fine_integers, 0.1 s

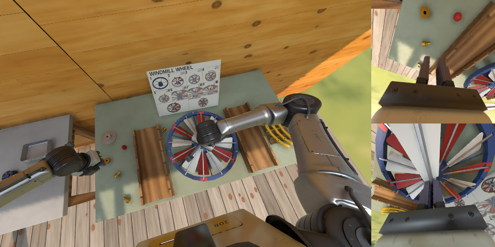R 321 -123 197, 0 1 -100, 71 71 0, 6. L 352 353 195, 0 -1 -100, 39 -92 1, 18. Base. Head -15 69. Camera 214 -14 801, 35 -9 -93, -26 -97 0
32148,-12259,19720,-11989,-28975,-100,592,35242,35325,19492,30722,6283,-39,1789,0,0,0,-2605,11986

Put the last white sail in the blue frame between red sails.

32104,-12155,17119,-11886,-28724,-181,6,35242,35316,19491,30722,6282,-39,1789,3,1,0,-2601,11982
